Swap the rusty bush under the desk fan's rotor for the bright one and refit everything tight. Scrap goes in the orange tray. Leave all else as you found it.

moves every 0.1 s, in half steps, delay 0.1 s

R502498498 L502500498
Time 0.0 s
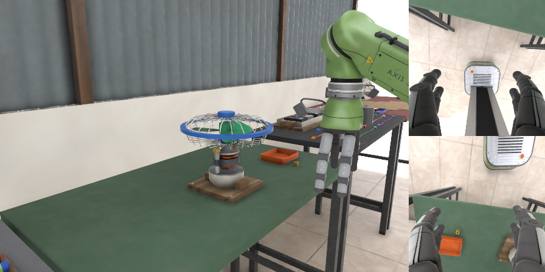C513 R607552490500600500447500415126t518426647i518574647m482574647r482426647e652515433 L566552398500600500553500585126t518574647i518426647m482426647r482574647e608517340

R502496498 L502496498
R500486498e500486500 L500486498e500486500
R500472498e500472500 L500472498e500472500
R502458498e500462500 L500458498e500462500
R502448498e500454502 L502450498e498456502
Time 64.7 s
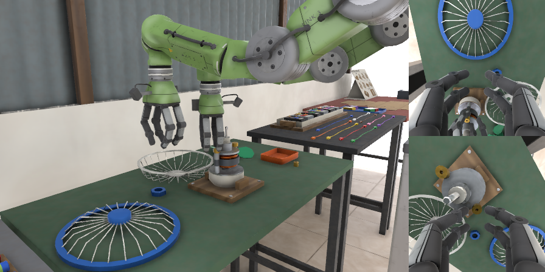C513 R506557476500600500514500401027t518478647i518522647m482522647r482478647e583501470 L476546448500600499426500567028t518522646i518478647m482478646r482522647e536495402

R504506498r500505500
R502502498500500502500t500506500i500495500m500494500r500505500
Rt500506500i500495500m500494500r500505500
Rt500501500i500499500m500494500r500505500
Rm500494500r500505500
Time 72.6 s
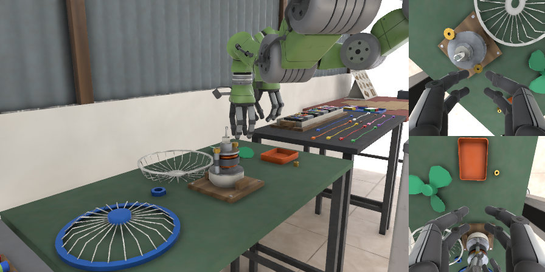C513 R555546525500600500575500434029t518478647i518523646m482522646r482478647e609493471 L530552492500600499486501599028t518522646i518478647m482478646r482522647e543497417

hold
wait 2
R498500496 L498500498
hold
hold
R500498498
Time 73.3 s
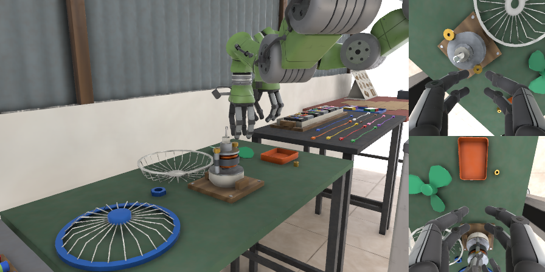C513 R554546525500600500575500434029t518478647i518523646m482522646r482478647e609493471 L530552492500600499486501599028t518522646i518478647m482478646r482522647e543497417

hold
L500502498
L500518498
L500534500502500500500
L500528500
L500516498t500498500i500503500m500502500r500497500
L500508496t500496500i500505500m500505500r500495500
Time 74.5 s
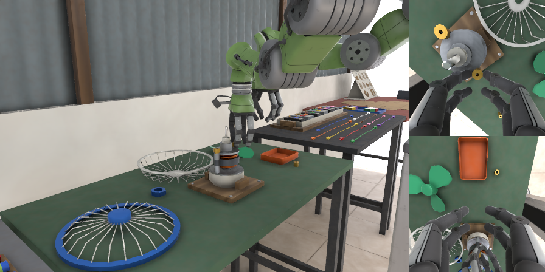C513 R554546525500600500575500434029t518478647i518523646m482522646r482478647e609493471 L530559493500600500486500599018t518517647i518484647m482484647r482516647e543500417

Lm500505500r500495500
Li500500499m500505500r500495500
Lm500505500r500495500
Lm500505500r500495500
Lt500493498i500511496m500510496r500490496
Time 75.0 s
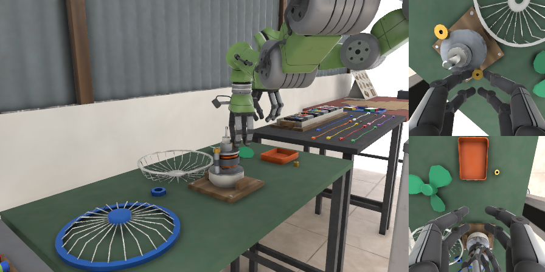C513 R554546525500600500575500434029t518478647i518523646m482522646r482478647e609493472 L530559492500600500486500599019t518518647i518484647m482491647r482508647e543500417

Lt500476489i500534482m500530480r500470480
Lt500464478i500549463m500544460r500455460
Lt500461473i500551456m500547454r500453453
Lt500461473i500551456r500453454
hold
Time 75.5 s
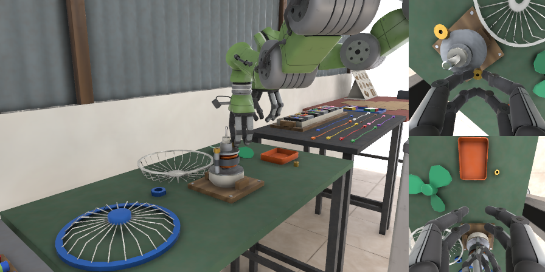C513 R554546525500600500575500434029t518478647i518523646m482522646r482478647e609493471 L530559492500600500486500599012t518515645i518487646m482496644r482504645e543500417

hold
Lt500463474
L500496498
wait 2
L500496500500486500500
L500496504500470500500
L500496504500464500500
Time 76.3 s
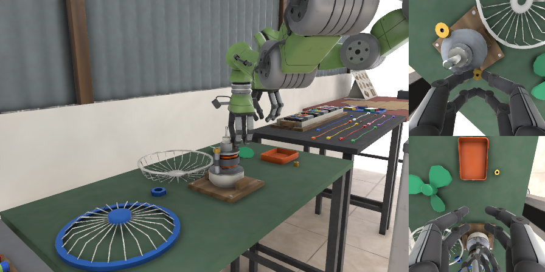C513 R554546525500600500575500434029t518478647i518523646m482522646r482478647e609493471 L530559493500600500479500598012t518514645i518487646m482496644r482504645e543500417

L500496504502462500500
L498496504502462500500
L498496504500464500500
L498496504500464502500
L498496502500462502500
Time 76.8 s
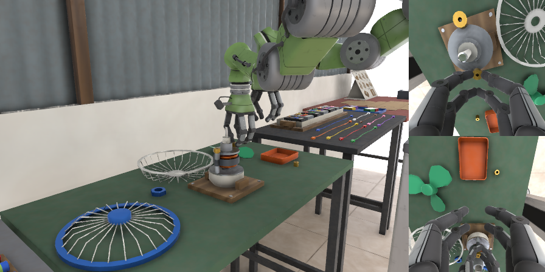C513 R554546525500600500575500434029t518478647i518523646m482522646r482478647e609493471 L529559495500600500444500583011t518514645i518487646m482496644r482504645e543501419

L498496502500462500500
L496496502500464500500
L496496502500464500500
L496496502500464502500
L496496502500464502500
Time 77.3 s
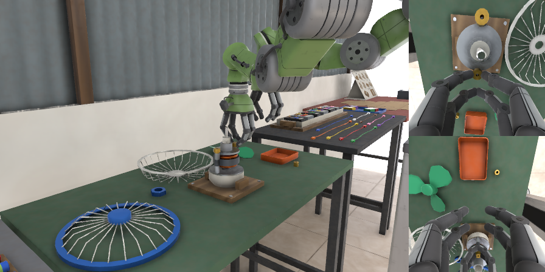C513 R554546525500600500575500434029t518478647i518523646m482522646r482478647e609493471 L528559496501600500421501561011t518514645i518487646m482496644r482504645e543502420

L496496500500464500500
L496496500500462500500
L496496500500462500500
L496496500500464500500
L496496500500464502500t501471483i500543470m500539469r500461469
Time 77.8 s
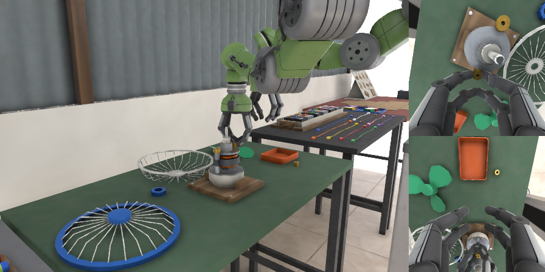C513 R554546525500600500575500434029t518478647i518523646m482522646r482478647e609493471 L527559496501600500405501530011t518514645i518487646m482496644r482504645e542503421

L496496498500464502500t500489496i500517493m500516492r500484492
L496496498500466500500t500501500i500500501m500500501r500500501
L496496498500478500500t500501500i500499500m500499500r500501500
Lt500501499i500499499m500499499r500501499
Lt500501499i500499499m500499499r500501499
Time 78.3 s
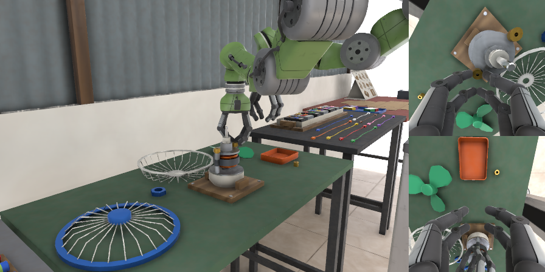C513 R554546525500600500575500434029t518478647i518523646m482522646r482478647e609493471 L526559497500600500400500504017t518517646i518484647m482493646r482507646e542504421

Lt500505500i500495500m500494500r500506500
Lt500507501i500493500m500487501r500513501
Li500495500m500487501
Lt500502501r500509501
L500502498t500499500
Lt500498500
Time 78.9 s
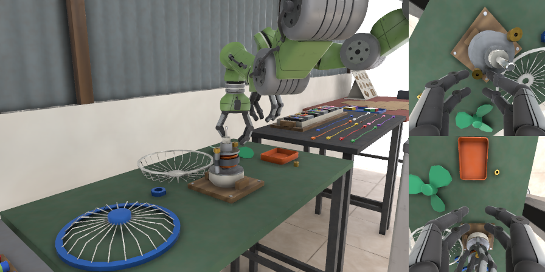C513 R554546525500600500575500434029t518478647i518523646m482522646r482478647e609493471 L526559497500600500400500504030t518524646i518478646m482480646r482520647e542504422

hold
Lm500499500r500501500
hold
L502488496
L502468496
L498444494500502500500t500496500i500504500m500504500r500495500
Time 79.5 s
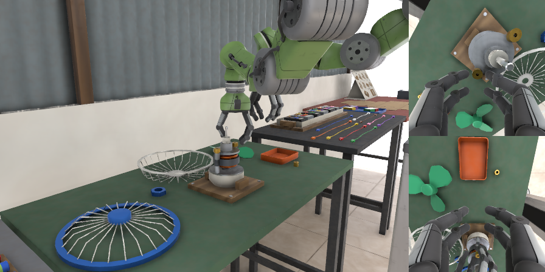C513 R554546525500600500575500434029t518478647i518523646m482522646r482478647e609493471 L526558496500600500400500504028t518522646i518478646m482478646r482522647e542503421

L493426490500506500500
R485502481t500505500i500496500m500496500r500505500 L485424477500514500500t500496500i500504500m500504500r500496500
R459506451 L474436462500526500500i500504499m500504499r500495499
R438508430i500496500m500496500r500504500 L461456445498538500500i500501500m500501500r500499500
R433510424t500502499r500503499 L448480431498550500500t500498499i500503499m500503499r500496498
